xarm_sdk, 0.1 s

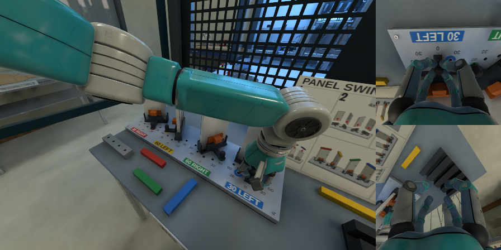R 345 -329 217, 0 0 -100, -98 21 0, 36, tips 0 -24 123, 25 0 123, 0 25 123, -25 0 123. L 414 -41 55, 12 2 -99, -55 83 -5, 10, tips 0 12 122, 12 0 122, 0 -12 122, -12 0 122. Base. Head 25 37. Camera 155 37 374, 73 34 -60, 42 -91 0
right.set_servo_cartesian([344.7, -328.6, 216.8, 179.8, 0.0, -102.0])
right.set_gripper_position(244)
right.move_thumb(0.0, -24.5, 123.1)
right.move_index(24.8, 0.0, 122.9)
right.move_middle(0.0, 25.0, 122.9)
right.move_ring(-24.9, 0.0, 123.3)
left.set_servo_cartesian([413.7, -40.7, 54.7, -177.2, 6.4, -146.2])
left.set_gripper_position(70)
left.move_thumb(0.0, 11.9, 121.5)
left.move_index(11.7, 0.0, 121.6)
left.move_middle(0.0, -11.9, 121.8)
left.move_ring(-12.4, 0.0, 121.6)
base.move(0.0, 0.0, 0.0)
head.move(25.0, 36.5)

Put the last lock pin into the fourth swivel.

right.set_servo_cartesian([344.5, -328.4, 216.9, 179.8, 0.0, -102.0])
right.set_gripper_position(247)
right.move_thumb(0.0, -24.1, 122.4)
right.move_index(25.3, 0.0, 123.6)
right.move_ring(-25.5, 0.0, 123.2)
left.set_servo_cartesian([413.9, -37.1, 54.5, -177.2, 6.4, -148.9])
left.set_gripper_position(0)
left.move_thumb(0.0, -17.1, 97.6)
left.move_index(-25.2, -1.5, 87.6)
left.move_middle(0.0, 25.2, 86.9)
left.move_ring(23.6, -2.0, 89.6)
base.move(-0.1, 0.0, 0.0)
